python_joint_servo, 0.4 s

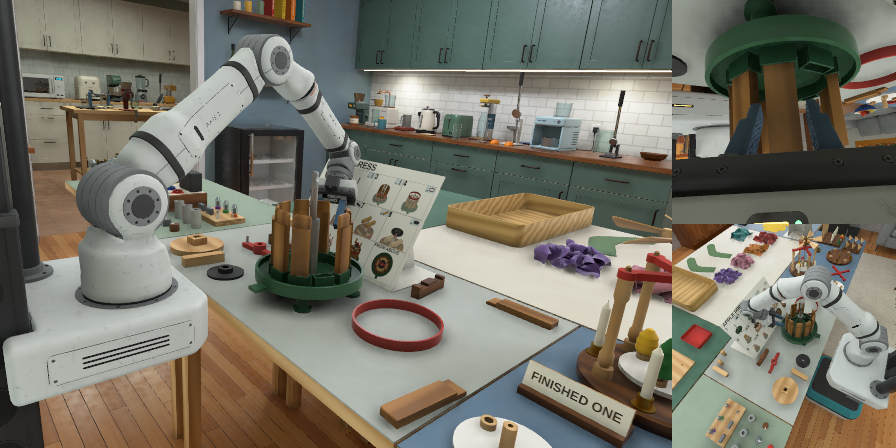R joints -13 46 85 -18 96 -17, 530 39 135, -60 -46 -66, 59 -81 2, 43. Torso joints 409. Base. Camera -151 -797 428, 63 73 -26, 77 -63 7
arm.servo_j([-0.229, 0.797, 1.476, -0.315, 1.674, -0.288])
arm.gripper.move(0.043)
torso.move(0.409)
base.move(0.000, 0.000, 0.000)

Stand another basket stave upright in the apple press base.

arm.servo_j([-0.157, 0.757, 1.447, -0.330, 1.593, 0.139])
arm.gripper.move(0.053)
